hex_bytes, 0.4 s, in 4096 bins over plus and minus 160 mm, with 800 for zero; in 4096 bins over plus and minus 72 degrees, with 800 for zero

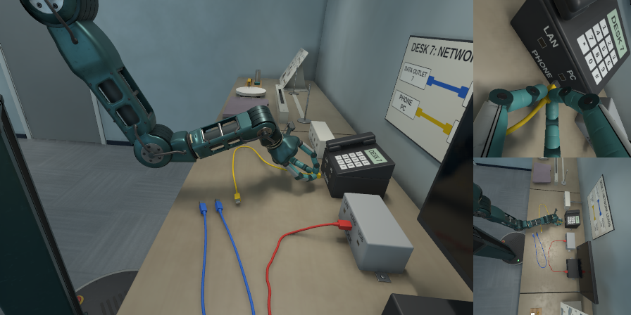R 236 380 665, 81 59 -6, 22 -39 -89, 7, tips 0 -16 151, 3 2 151, -13 8 152. Base. Camera 434, 1 46 89, 100 -3 0

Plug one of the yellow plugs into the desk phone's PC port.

84A82487B7FE8117FDFFF800800800800800800800800800800800800
